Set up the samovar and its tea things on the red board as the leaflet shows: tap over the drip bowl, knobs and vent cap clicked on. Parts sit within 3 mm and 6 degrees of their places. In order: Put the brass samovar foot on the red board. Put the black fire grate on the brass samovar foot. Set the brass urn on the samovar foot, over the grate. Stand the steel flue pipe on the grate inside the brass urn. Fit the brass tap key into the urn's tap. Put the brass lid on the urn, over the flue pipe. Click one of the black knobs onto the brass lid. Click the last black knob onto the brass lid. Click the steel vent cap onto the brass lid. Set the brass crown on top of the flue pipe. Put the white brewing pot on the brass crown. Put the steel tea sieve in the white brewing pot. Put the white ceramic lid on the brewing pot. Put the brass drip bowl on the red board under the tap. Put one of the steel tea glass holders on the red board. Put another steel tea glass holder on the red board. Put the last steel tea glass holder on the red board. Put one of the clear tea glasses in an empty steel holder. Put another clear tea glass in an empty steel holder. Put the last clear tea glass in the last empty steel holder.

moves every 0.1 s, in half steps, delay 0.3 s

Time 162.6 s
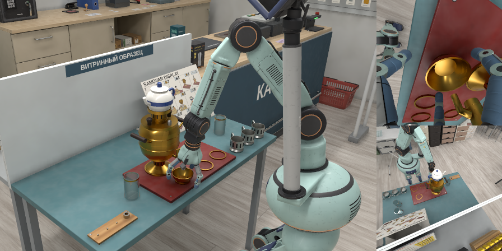C527 R502714560488598513434483573113t500439647i556533647m441534647e547573560

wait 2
R500498500
R503478497
R506454495
R506428495
R504410499
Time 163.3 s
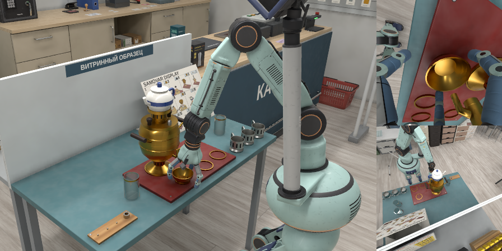C527 R502712560488598513434482573108t500438647i554532647m446531647e548572560

R504404502
R508408509
R520420528497500497500
R535440547497498497500t500503500i495497500m505497500
R547466562499496496500t500509500i490494500m510494500
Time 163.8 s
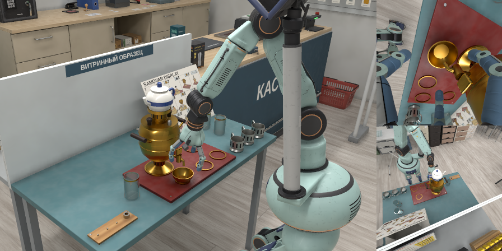C527 R504688560488598513434482573108t500438647i554532647m446531647e568560560

R554488574498496494500t500509500i490494500m511494500
R561502582496498495500t500508500i496497500m504497500
R563510585496498495500t500502500
R564516587499496496500t500497500i495497500m505497500
R562520586499496496500t500499500i498499500m502499500
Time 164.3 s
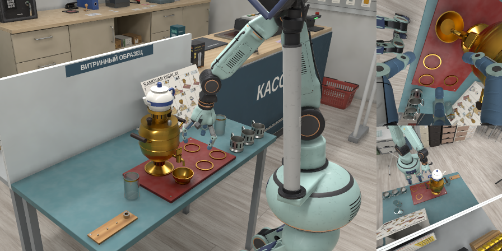C527 R518680578491599508431487572087t500448647i544526647m456526647e584554564

R562524584498496494500i499500500m501500500
R564526587498496494500t500506500i496498500m504498500
R564528587498496494500t500504500i501500500m499500500
R563528588499496496500i496498500m504498500
R563530588499496496500i502501500m498501500
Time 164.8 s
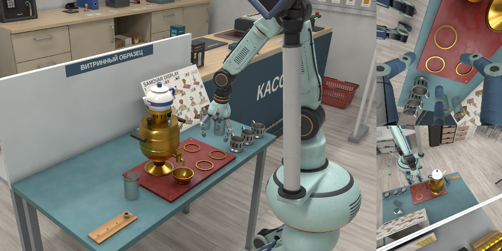C527 R536685601494600504428493569083t500448647i542524647m458524647e585555568

R564528587499496493500
R562528584499496493500
R558528579499496496500
R547526565499496496500
R536526548
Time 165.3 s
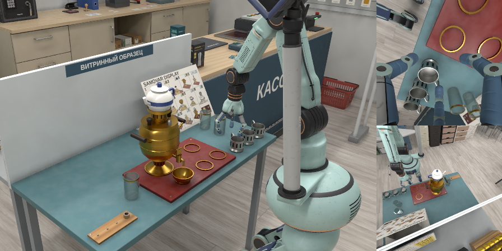C527 R553693625497600501425497566082t500451647i542525647m458524647e582559581

R521532529
R511534514
R504520505
hold
R500502500
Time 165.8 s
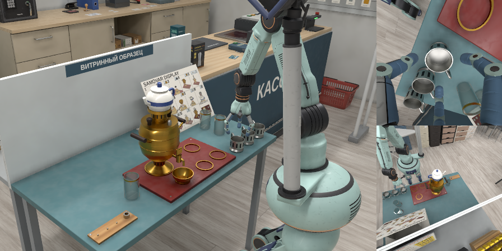C527 R562701636499600500424499565082t500451647i542525647m458524647e580564592

hold
R500502500499500498500m501500500
R497514500t500505499i494496499m506496499
R497530500499500498500t500504500i497498500m503498500
R498540501t500507499i492495499m508495499
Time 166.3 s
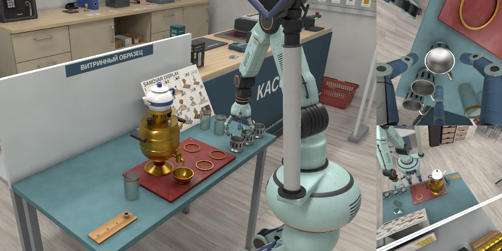C527 R562702636500600500424500565082t500451647i542525647m458524647e579565593

R500544500t500504500i496498500m504498500
R502538499t500505500i496498500m504498500
R500526500t500504501i496498501m503498501
R500514500t500504500i501500500m504498500
Rt500501500i499499500m501500500
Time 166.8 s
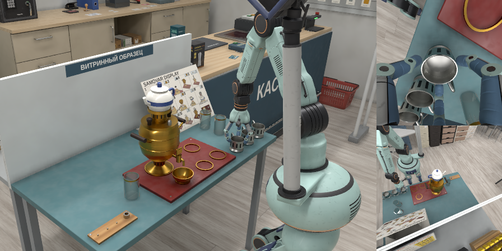C527 R562712636500600499424501565066t500459646i536521646m465520646e575571600

Rt500507498i491495498m508495498
Rt500513497i482489495m516490495
Rt500517495i478487492m521487492
Rm520488493
R500496500i480488493
R500482500
R500468500
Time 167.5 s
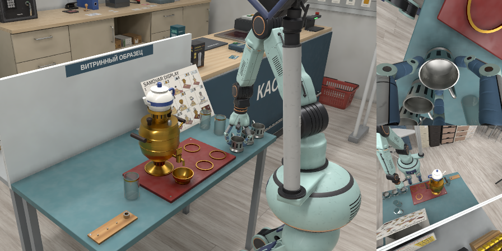C527 R562714636500600499424501565060t500462646i533520646m467519646e575572601

R497464500
R492468499500504500500
R476478499500512500500
R462486494500522500500
R448488493500530500500
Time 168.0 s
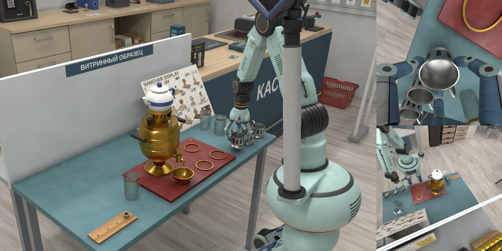C527 R561706636500600500425500566060t500462646i533520646m467519646e577567596

R440488492500534500500
R437486492500536500500
R437486492498536501500
R437486492498536501500
R436486490500538500500
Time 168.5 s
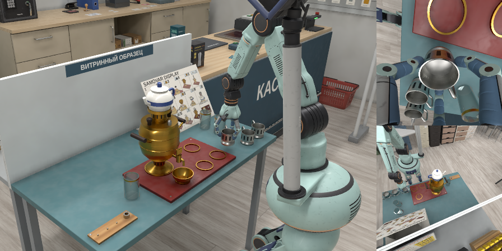C527 R547703634501600500446501584060t500462646i533520646m467519646e573567593

R436486490500538500500
R437488492500536500500
R438490493500536503500
R437494492500536503500
R437496492500536500500
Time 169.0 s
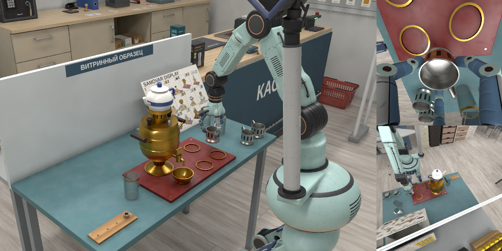C527 R529699631501600499479501598060t500462646i533520646m467519646e567569591

R440500492500536500500i480487493m520489493
R447506494500530500500
R459516494500522500500
R476524496501514502500
R492530499
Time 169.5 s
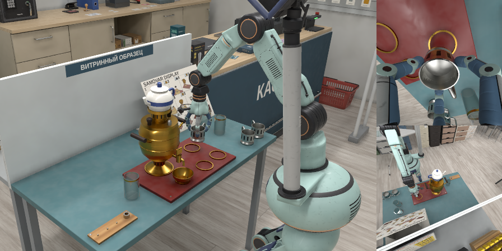C527 R512699629501600499512501599060t500462646i533519646m467519646e559574591

R500520500
hold
hold
R500500500
R500502500
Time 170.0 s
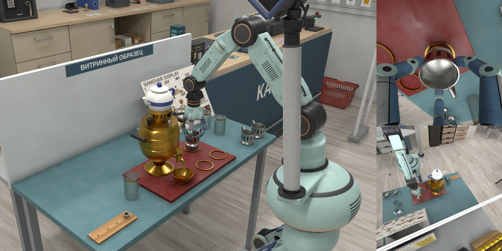C527 R509704629501600499519501598060t500462646i533519646m467519646e556577593

R500512500498500501500
R498522501
R498522501500502503500
R500516500
R503512500500500500500
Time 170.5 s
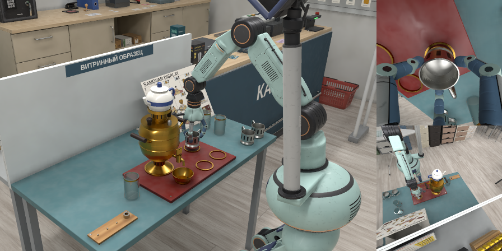C527 R509707629500600499519501598060t500462646i533519646m467519646e555579594

R502510499
R500506500
hold
hold
Rt500508498i490493497m510494497
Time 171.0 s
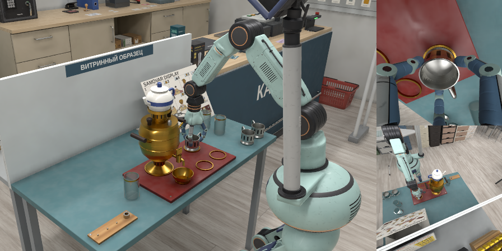C527 R509710629499600499519502598060t500462646i533519646m467519646e553580595

Rt500501500i499500500m500500501
Rt500498500i502501500m498501500
Rt500496500i503502500m497502500
hold
Rm498501500
Ri501501500m498501500
Ri501501500
R500490500t500496500i504502500m496502500
R500470500
R500454500
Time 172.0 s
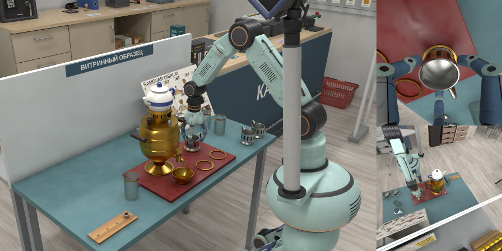C527 R509710629499600499519502598070t500457646i537522646m463521646e553580595

R500448500
R507458502500496500500t500498500i502501500m497502500
R516476507500492500500
R531488513500486500500
R552494520500478500500
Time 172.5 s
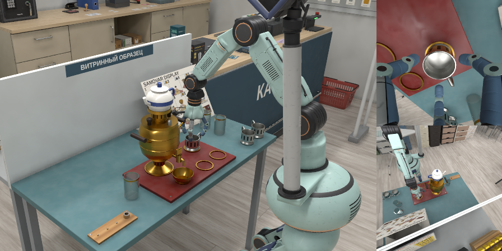C527 R509700629499600499519501598077t500453646i540523646m460523646e558575591

R566498524500472500500
R572500526500468500500
R577498528502466499500
R578498530502464499500
R577498528502466499500
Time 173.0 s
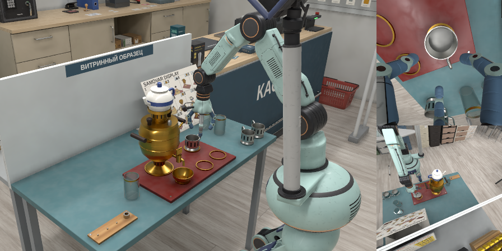C527 R522698634499600499499501600081t500452646i542524646m458524646e566571592

R578498530502466499500
R577500528499466498500
R577500528500466497500
R579498529502464499500
R577498528502464499500
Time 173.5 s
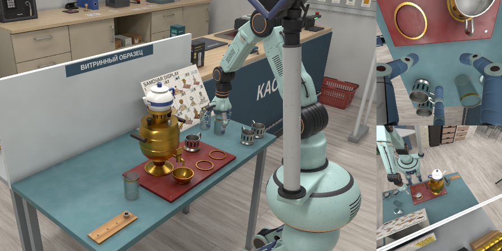C527 R544697642498600499467500594081t500452646i542524646m458524646e574568595

R578498530502466499500
R575498530502468499500
R570502526502468499500
R559508522500472497500
R541516516499482498500
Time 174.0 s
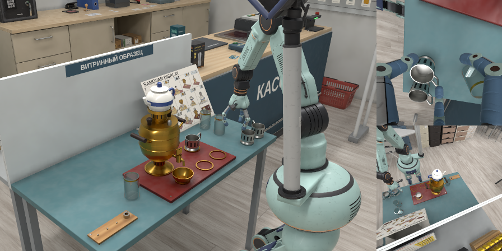C527 R565697650499600499438500578081t500452646i542524646m458524646e583566597

R519524508500492500500
R506522501502496499500
R503512500
hold
hold
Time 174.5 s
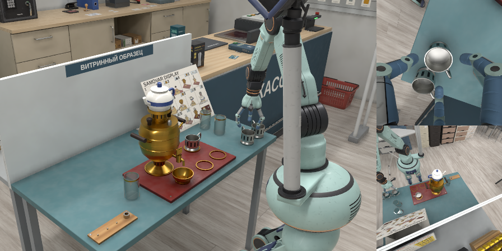C527 R577701654499600499425500566081t500452646i542524646m458524646e585569602

hold
R499514498t500503500i497498500m503498500
R499530498500502500500t500508499i490494499m510494499
R500542500t500503500i496498500m504498500
R500542500t500509500i489494499m511494499
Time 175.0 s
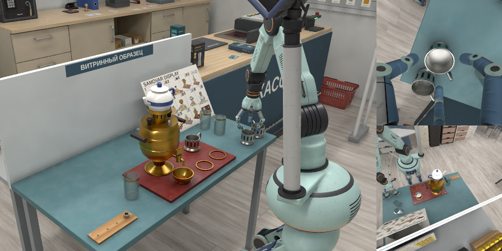C527 R577703654499600500424500565080t500452646i541524646m458524646e585569603

R500536500t500504501i496498501m503498501
R500524500t500504501i501501501m500500501
R500512500t500504499i496497499m504498499
Rt500510497i486492496m513492496
Rt500516495i478487492m521488493
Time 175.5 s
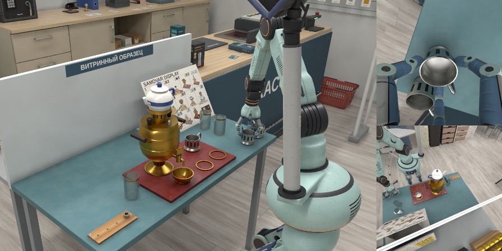C527 R577712654500600500425500566064t500459647i534520647m465520646e583575610

hold
R500500500
hold
R500498500
R500484500
R500470500
R499466498
R495468497500502500500
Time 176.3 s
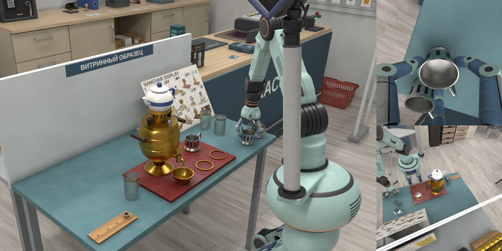C527 R577712654499600500425500566061t500461646i533519646m467519646e583574609

R485480484500508500500
R473490470500514500500
R461492454499522498500
R448490442500530500500
R441490432500534500500
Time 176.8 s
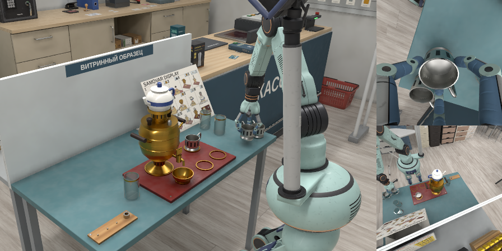C527 R574705651499600500429500570061t500461646i533519646m467519646e583570603

R438490429498534501500
R437490428498534501500i480487493m520490494
R438490429498536501500
R438490429498536501500
R438492429498534501500
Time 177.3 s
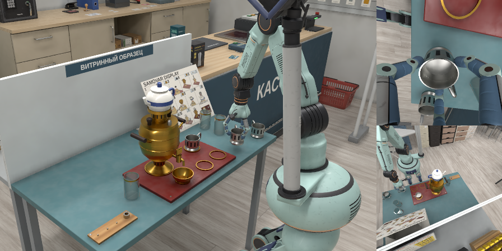C527 R558703633500600500453500588060t500461646i533519646m467519646e577565592

R437490430498534501500
R438490429498536501500
R438490429498536501500
R439490431498534501500
R439490434498534501500
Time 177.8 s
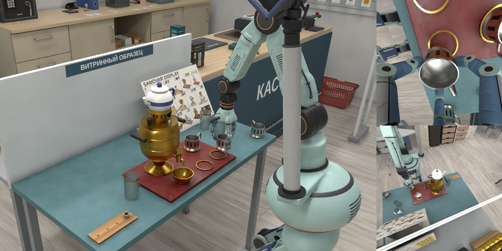C527 R540700613500600500486500599060t500461646i533519646m468519646e573562582

R443492438498532501500
R453502448498526501500
R465512459498520501500
R478522476498512501500
R490526490
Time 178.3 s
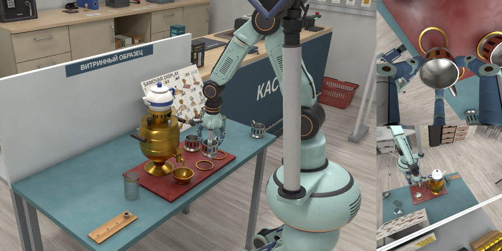C527 R525698596500600500516500599060t500461646i533519646m468519646e568562575

R497518497
R500506500
hold
hold
R503512500
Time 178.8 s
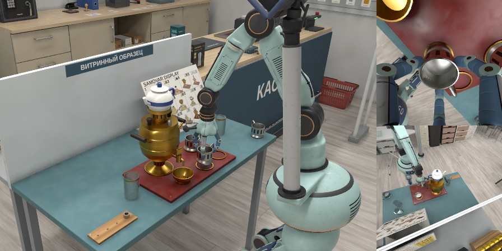C527 R522703592500600500521500598060t500461646i533519646m468519646e563565576

R504524499501502502500
R502524499
R500518500
R500514500
R500510500
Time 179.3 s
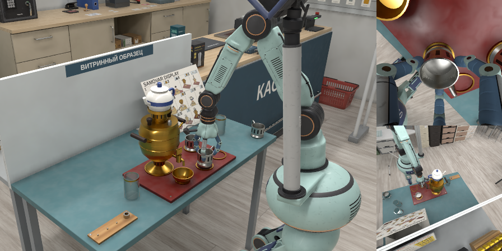C527 R522707592499600500522500598060t500461646i533519646m468519646e561567577

R502506499i479489493
hold
hold
hold
Rt500508498i489494497m510494497
Rt500499500i499500500m501500500
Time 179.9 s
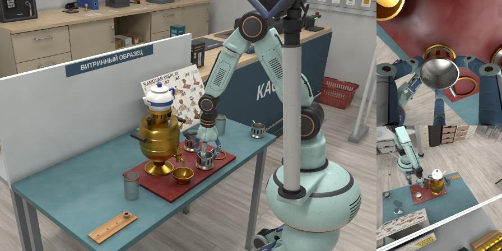C527 R522710592499600500522500598063t500460646i534520646m467520646e559568578

Rt500498500i502501500m498501500
Rt500496500i503502500m497502500
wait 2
Ri501501500m498501500
Ri501501500
R498488501t500497501i504502501m495502501
R500468500
R502452499
R501448502t500499500i501501500
R506458508t500497500i502502500m498502500
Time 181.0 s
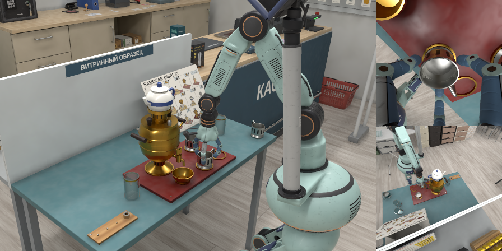C527 R522708592499600500522500598074t500455647i539522647m461522646e561566577

R515478519499498498500
R529492536499496498500
R547498555500496500500m499500500
R561498569502494499500
R568498579502492499500
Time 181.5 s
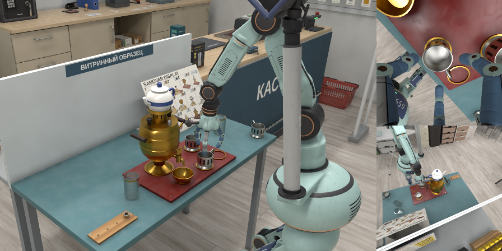C527 R525697595499600500521501598081t500451647i541524647m458524647e570562575

R572500583502492499500
R572500583502492499500
R572500586502492499500
R572500586502492499500
R572500583502492499500
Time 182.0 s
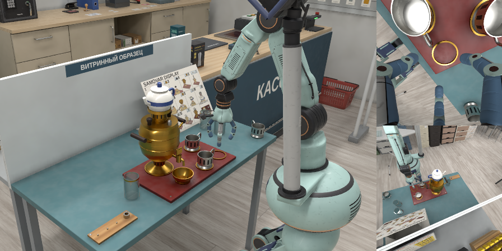C527 R543697615499600499514501599081t500451647i542525647m458524647e576561582

R572498583502492499500
R572500583500492497500
R573500585500492497500
R572500583502492499500
R571500582503494497500
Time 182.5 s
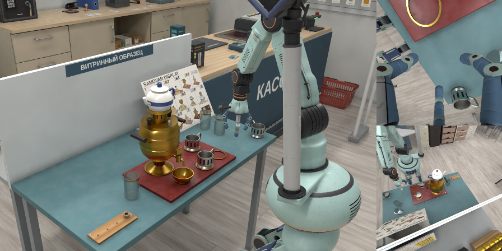C527 R563696639498600499506501600081t500451647i542525647m458524647e582564592

R571500582503494497500
R568500581502492499500
R558502569502492499500
R547506555
R532514536502498499500
